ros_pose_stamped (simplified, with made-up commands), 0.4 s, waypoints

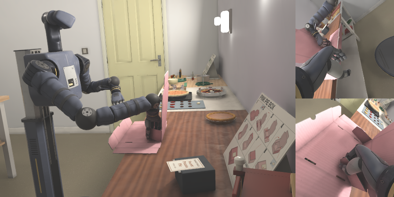R 526 -49 817, -10 -10 -99, -8 99 -9, 0, tips 19 34 123, 21 49 125, 5 42 123, -12 45 120, -28 49 109. L 284 207 862, 12 -8 -99, -32 94 -11, 40, tips 15 -20 124, 21 -74 125, 4 -74 125, -12 -75 122, -27 -77 109. Base. Camera 797 -1355 1298, -20 96 -21, 98 19 -7
right_pose: {position: {x: 0.5258, y: -0.0487, z: 0.8166}, orientation: {x: 0.039, y: -0.997, z: 0.049, w: 0.053}}
right_gripper: {position: 0.0000}
right_thumb: {thumb_x: 0.0194, thumb_y: 0.0335, thumb_z: 0.1231}
right_index: {index_x: 0.0209, index_y: 0.0494, index_z: 0.1253}
right_middle: {middle_x: 0.0046, middle_y: 0.0421, middle_z: 0.1233}
right_ring: {ring_x: -0.0123, ring_y: 0.0450, ring_z: 0.1202}
right_little: {little_x: -0.0278, little_y: 0.0487, little_z: 0.1094}
left_pose: {position: {x: 0.2842, y: 0.2072, z: 0.8624}, orientation: {x: -0.165, y: 0.984, z: -0.047, w: 0.051}}
left_gripper: {position: 0.0396}
left_thumb: {thumb_x: 0.0150, thumb_y: -0.0195, thumb_z: 0.1239}
left_index: {index_x: 0.0206, index_y: -0.0739, index_z: 0.1253}
left_middle: {middle_x: 0.0039, middle_y: -0.0745, middle_z: 0.1253}
left_ring: {ring_x: -0.0125, ring_y: -0.0750, ring_z: 0.1218}
left_little: {little_x: -0.0274, little_y: -0.0770, little_z: 0.1092}
base: {forward: 0.0000, left: 0.0000, turn_left: 0.000}

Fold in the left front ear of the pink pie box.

right_pose: {position: {x: 0.5268, y: -0.0523, z: 0.8005}, orientation: {x: 0.040, y: -0.996, z: 0.054, w: 0.059}}
right_thumb: {thumb_x: 0.0169, thumb_y: 0.0452, thumb_z: 0.1192}
right_index: {index_x: 0.0196, index_y: 0.0404, index_z: 0.1221}
right_middle: {middle_x: 0.0048, middle_y: 0.0416, middle_z: 0.1227}
right_ring: {ring_x: -0.0116, ring_y: 0.0458, ring_z: 0.1204}
right_little: {little_x: -0.0270, little_y: 0.0492, little_z: 0.1087}
left_pose: {position: {x: 0.3367, y: 0.2175, z: 0.8293}, orientation: {x: -0.160, y: 0.985, z: -0.028, w: 0.051}}
left_gripper: {position: 0.0399}
left_thumb: {thumb_x: 0.0150, thumb_y: -0.0199, thumb_z: 0.1241}
left_index: {index_x: 0.0208, index_y: -0.0739, index_z: 0.1254}
left_middle: {middle_x: 0.0039, middle_y: -0.0746, middle_z: 0.1253}
left_ring: {ring_x: -0.0125, ring_y: -0.0752, ring_z: 0.1218}
left_little: {little_x: -0.0273, little_y: -0.0773, little_z: 0.1093}
